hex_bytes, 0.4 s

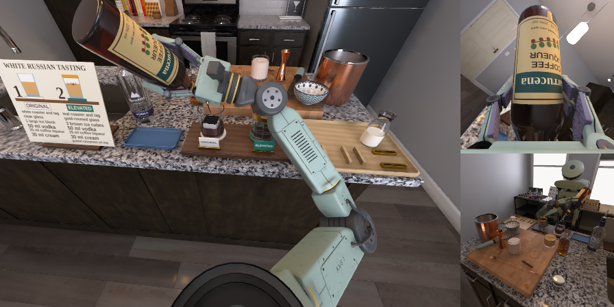R -153 141 398, -96 -26 11, 26 -69 67, 77. Base. Head 5 45. Camera 427, 0 71 71, 100 0 0

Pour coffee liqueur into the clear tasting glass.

76A52F853A3E71A4B176C800800800800800
